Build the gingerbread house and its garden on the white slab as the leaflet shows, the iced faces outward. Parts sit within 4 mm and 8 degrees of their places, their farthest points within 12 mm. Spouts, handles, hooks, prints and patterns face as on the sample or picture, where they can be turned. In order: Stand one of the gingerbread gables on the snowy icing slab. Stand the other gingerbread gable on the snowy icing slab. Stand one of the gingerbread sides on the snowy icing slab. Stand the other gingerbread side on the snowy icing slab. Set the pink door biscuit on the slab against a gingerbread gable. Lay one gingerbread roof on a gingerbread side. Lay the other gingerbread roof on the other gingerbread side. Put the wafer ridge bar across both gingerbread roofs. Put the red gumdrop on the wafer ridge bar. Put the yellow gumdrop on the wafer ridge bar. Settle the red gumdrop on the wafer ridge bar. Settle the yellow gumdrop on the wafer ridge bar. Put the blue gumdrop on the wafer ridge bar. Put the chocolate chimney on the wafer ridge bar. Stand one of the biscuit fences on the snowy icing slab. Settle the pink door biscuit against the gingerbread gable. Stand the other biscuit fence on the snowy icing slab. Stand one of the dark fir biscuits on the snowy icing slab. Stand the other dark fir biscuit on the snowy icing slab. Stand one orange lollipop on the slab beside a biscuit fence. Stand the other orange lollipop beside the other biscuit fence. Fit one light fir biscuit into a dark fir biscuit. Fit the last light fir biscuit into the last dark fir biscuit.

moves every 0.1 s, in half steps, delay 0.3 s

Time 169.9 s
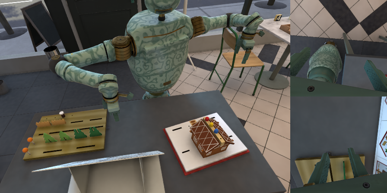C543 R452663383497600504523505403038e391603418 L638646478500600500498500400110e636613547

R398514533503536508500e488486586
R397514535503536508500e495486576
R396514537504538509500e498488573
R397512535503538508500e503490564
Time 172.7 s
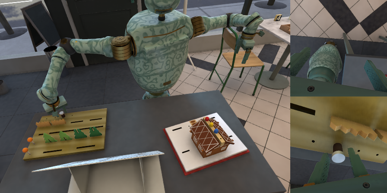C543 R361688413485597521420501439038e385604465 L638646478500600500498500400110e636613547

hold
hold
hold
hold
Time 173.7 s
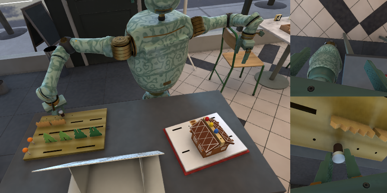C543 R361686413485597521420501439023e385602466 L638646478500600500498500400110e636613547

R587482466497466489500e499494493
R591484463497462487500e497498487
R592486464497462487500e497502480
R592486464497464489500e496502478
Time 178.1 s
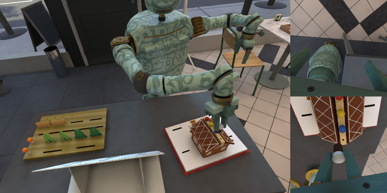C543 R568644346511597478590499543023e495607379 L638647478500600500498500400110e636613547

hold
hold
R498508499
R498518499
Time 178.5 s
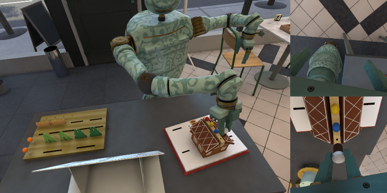C543 R571648345512596477588500547023e497610381 L638646478500600500498500400110e636613547

R499522502
R499518502
R498518499
R498518499
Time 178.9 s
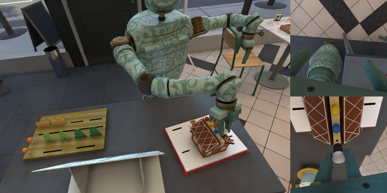C543 R571650345513596476588500547023e497611381 L638646478500600500498500400110e636613547

R500518500
R500518500
R499512502
hold
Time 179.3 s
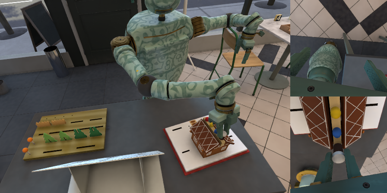C543 R571654345513596476588500547023e496613381 L638646478500600500498500400110e636613547

hold
hold
R498508499502500501510
hold
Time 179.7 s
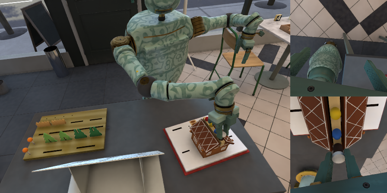C543 R571655345513596476588500547023e496614381 L638646478500600500498500400110e636613547

hold
hold
hold
hold
R500500500
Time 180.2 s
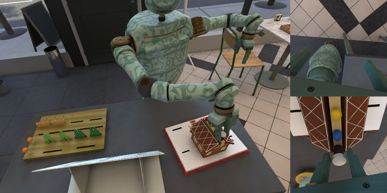C543 R571657345513596477588500547033e496615381 L638647478500600500498500400110e636614547

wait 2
R500478500
R497454501
R485438503501506498500
R469438509504514497500
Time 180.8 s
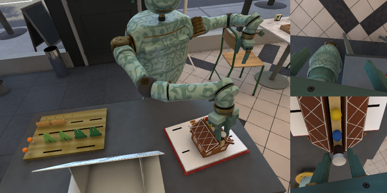C543 R571657345513596477588500547033e496615381 L638646478500600500498500400110e636613547

R446462513506524496500
R428492517506532496500
R419508522509538496500
R418510523511538497500
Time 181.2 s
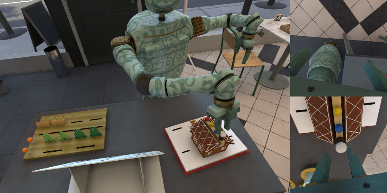C543 R568645346513597477590498543033e494609379 L638647478500600500498500400110e636613547

R418510523511538497500
R418510521509538496500
R418510521509538496500
R419510522511538497500
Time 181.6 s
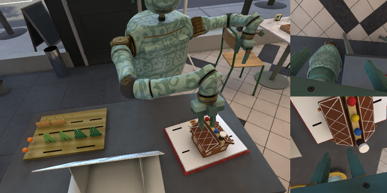C543 R552645350510597479598493518033e477609374 L638646478500600500498500400110e636613547

R418510523510538498500
R417508522510538498500
R417510522510538498500
R419510522508538497500
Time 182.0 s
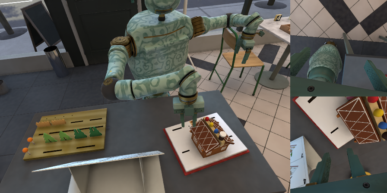C543 R537647354509598482599490494033e460608372 L638646478500600500498500400110e636613547

R419510522508538497500
R417510522510538498500
R417510522509538500500
R419512522507538499500
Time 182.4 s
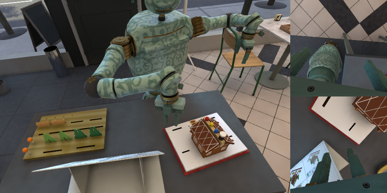C543 R517649359506599486592489462033e443606375 L638646478500600500498500400110e636613547

R419512522507538499500
R418512521507538499500
R419510522506538501500
R419510522508538502500
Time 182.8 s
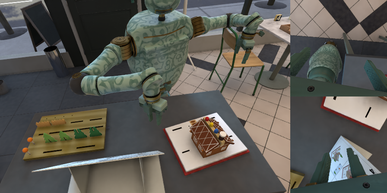C543 R502651363505599490580490441033e427606381 L638646478500600500498500400110e636613547

R419510522508538502500
R418512521506538501540
R419512522504538500540
R419512522504538500540
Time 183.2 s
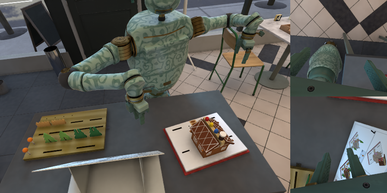C543 R483653368502600494557493418033e412605391 L638646478500600500498500400110e636613547

R419510522504538502512
R419510522504538502500
R420512520504538502500
R420512520502538501500
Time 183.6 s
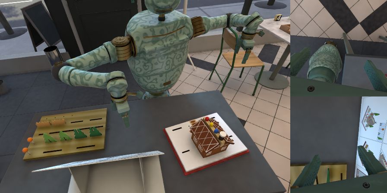C543 R465656372501600497531497405076e399605404 L638646478500600500498500400110e636613547

R419512522502538501500
R419512522502538501500
R420512520502538501500e478498574
R420512520502538501500
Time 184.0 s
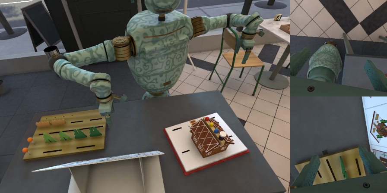C543 R448659376500600499503499400079e390603421 L638646478500600500498500400110e636613547

R420514520502538501500
R419514522502538501500
R420512520500538500500e496500561
R422512521500538500500e499504555
